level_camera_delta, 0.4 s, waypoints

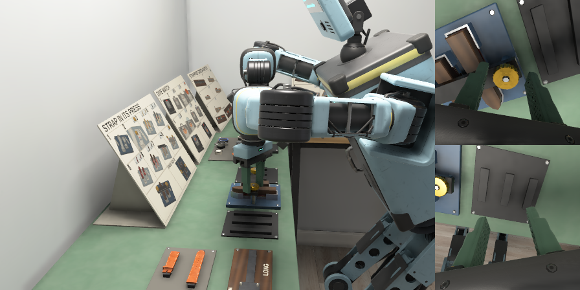R 123 367 1260, 0 100 0, -29 0 96, 46. L 88 435 1030, 0 100 1, -68 1 -74, 46. Base. Camera 500, -1 30 96, 100 2 0

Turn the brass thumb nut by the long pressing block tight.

R500500500500499500500 L498465480500499500500 B500500500
